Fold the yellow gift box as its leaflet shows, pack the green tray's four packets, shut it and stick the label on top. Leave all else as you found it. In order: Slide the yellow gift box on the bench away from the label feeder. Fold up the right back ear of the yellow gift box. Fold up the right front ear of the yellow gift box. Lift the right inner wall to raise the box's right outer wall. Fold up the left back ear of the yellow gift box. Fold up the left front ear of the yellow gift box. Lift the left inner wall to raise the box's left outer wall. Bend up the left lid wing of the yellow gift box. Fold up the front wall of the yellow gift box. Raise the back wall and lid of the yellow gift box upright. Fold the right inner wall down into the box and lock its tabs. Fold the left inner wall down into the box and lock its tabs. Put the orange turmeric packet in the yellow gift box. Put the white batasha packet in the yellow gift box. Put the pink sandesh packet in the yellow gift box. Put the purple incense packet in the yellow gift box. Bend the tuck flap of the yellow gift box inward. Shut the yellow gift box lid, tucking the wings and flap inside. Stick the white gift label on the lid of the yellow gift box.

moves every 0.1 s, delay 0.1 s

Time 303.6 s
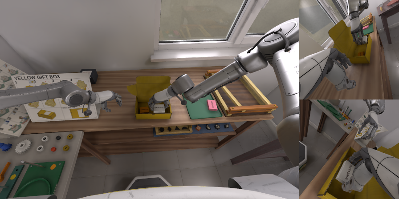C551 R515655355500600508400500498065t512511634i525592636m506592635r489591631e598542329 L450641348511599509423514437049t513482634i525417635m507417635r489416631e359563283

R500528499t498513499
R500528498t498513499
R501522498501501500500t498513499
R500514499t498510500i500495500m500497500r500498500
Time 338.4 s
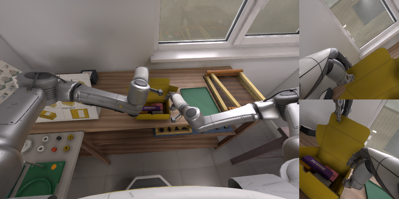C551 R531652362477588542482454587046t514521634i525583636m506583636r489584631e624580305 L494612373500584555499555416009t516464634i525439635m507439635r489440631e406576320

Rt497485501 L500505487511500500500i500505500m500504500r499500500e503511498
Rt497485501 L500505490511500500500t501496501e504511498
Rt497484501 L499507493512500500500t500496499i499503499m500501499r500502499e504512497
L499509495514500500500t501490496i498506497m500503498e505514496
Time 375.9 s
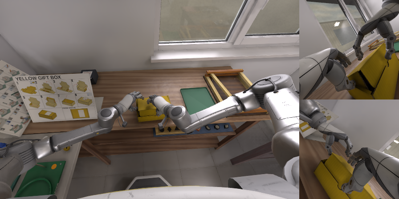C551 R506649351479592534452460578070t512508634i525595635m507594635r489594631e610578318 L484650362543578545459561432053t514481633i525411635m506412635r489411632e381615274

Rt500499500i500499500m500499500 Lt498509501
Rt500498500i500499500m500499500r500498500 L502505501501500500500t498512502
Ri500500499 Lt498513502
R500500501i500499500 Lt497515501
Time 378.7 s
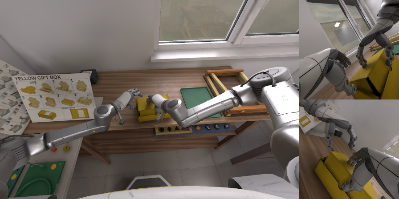C551 R506651354485596523450473582066t512511634i525593635m506593635r489593631e606574321 L482644361543578545459561432063t512490633i525411635m506412635r489411632e377610275

Ri500496500 Lt500498500
Ri500495500
L500499498
Rm500497500
L500499498
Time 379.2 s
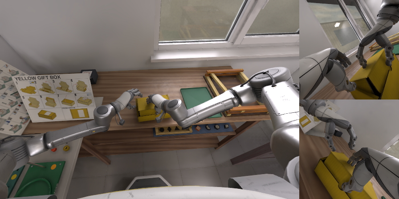C551 R506651354485596523450473582066t512510634i525592635m506592635r489593631e606574321 L482644361543578545459561432059t512487634i525411635m506412635r489411632e377610274

hold
Ri499495500
Rm500496500
R502500499497499497500t500501501i500499501m501500500r500503500
R504499499491498494500t501504501i500496501m500497500r500499500e492475511
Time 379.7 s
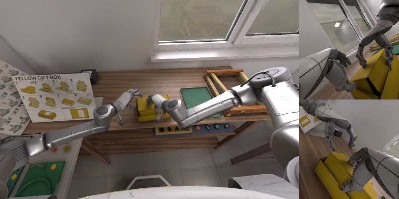C551 R506651354486596523450473582066t512510634i525592635m506592636r489593631e606574321 L482644361543578545459561432059t512487634i525411635m506412635r489411632e377610274

R505499498488498492500t500501500i500499500m500501499r500503500
R505500497489499493500t500499500i499497500m500500499r499500500
R504502495492499494500t499495500i499501500m500504500r500504500
R504502494494499496500t499495500i499499500m500503501r500500501
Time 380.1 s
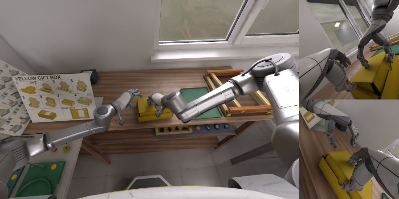C551 R508651352495600508446491584067t512511634i525594636m507593635r488595631e604564325 L482644361543578545459561432059t512487634i525411635m506412635r489411632e377610274

R503504494496500497500t499496500i500499500m500503501r500502500
R502506494498500498500t499494500i500503500m500505500r500505500 L501499499
R501509494t499494500i500506500m500506500r500506500
R501511494499500499500i501506500m500505500
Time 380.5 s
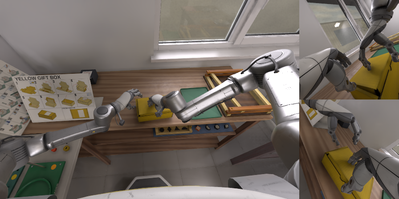C551 R509653350498600504445496584079t511504634i524597636m506600635r489599631e602561327 L482644361543578545459561432059t512487634i525411635m506412635r489411632e377610274

R500512496i501505500m500503500
R499512498i502504500
hold
Ri503502500m501499501
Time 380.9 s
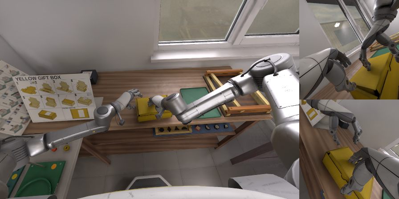C551 R509654350497600506446493584086t510501634i523602635m506604635r489602632e603564327 L482644361543578545459562432059t512487634i525411635m506412635r489411632e377611275

Rt500498500i503503500m501500501r500503500
R499511498
R499513498
R500514497
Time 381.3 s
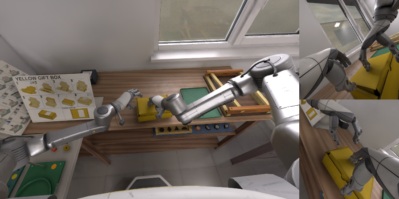C551 R509654350497600507446493584089t510499634i525605635m506603633r489604632e603565326 L482644361543578545459562432059t512487634i525411635m506412635r489411632e377611275

R500516497i501500500m502501503
R500516497i501499500
Ri501498500m502501504
hold
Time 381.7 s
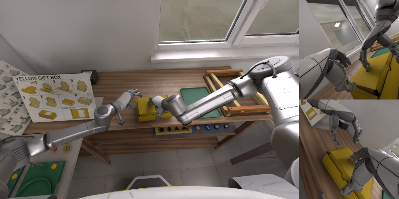C551 R509654351496600508446491584090t510499634i526606635m506604633r489604632e603566326 L482644362543578545459562433059t512487634i525411635m506412635r489411632e377611276

Ri500497501m502501505
Rt500499500m502502505
R501509497494499497500t499496500i500502501m503506505r500504500 L498502494496498500500e494487508
R502499498496499498500t500497499i500502500m503504504r500501500e497489504 L494505485489495501500e487474515
R501496500499500499500t500501499i499499499m502503503 L491508478484493503500e486470515
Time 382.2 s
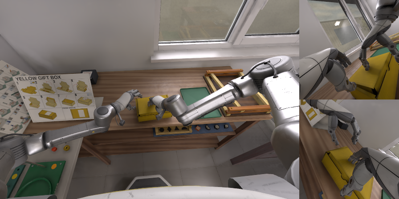C551 R509654350496600508446491584094t510496634i526607636m507605636r489607632e604566326 L481645359542580543461558429059t512487634i525411635m506412635r489411632e376609276

R498495501502501501500i499498500 L491509475482493504500e489473514
R497493500504501502500t500501500m499500500 L492508474483493503500e492477512
R498494499505502503500m498498498 L493508474484493503500
R498495500506502504500m498497497 L493507479486494503500
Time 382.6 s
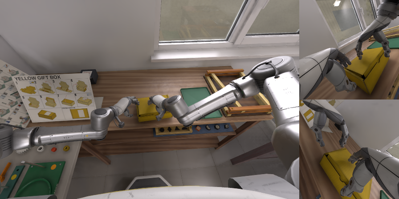C551 R509651350494599513448486584092t510497633i525605636m508607638r489606632e605566324 L477649347535590525468536413059t512487634i525411635m506412635r489411632e371597281

R498497501506502504500m499498498 L495506485489496503500
R498498501506502504500 L498506491493497502500
R497499500506502504500 L501506494496498501500
R498499500506502504500 L503508496497499501500
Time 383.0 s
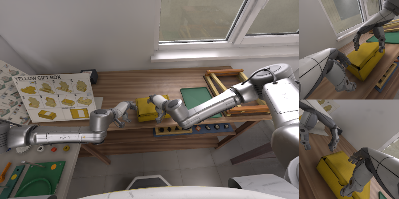C551 R508650351489597522452475584091t510497634i525605636m506604636r489606632e606571322 L475653342531594514472523407059t512487634i525411635m506412635r489411632e370593283

R498500501506502504500 L504510498
R497500501506502504500e498512497 L504512499
R497501500506502504500 L503514499
R498500502505502503500 L501510500
